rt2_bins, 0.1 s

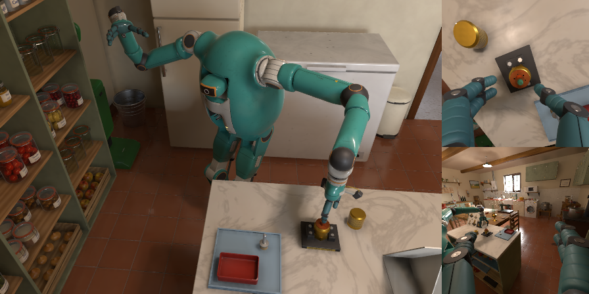R 383 -231 513, 34 94 -7, 94 -34 1, 126, tips 0 -75 146, 12 74 147, -12 74 147. L 242 694 134, -1 0 -100, 96 27 -1, 62, tips 0 40 145, 12 -39 147, -12 -39 147. Base. Camera 1023 1030 1047, -52 -58 -63, -74 68 -2

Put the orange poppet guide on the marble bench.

0 128 128 128 128 128 128 0 128 128 128 128 128 128 128 128 128 130 127 124 128 128 128 128 128 128 128 128 128 128 128 128 128 128 128 128
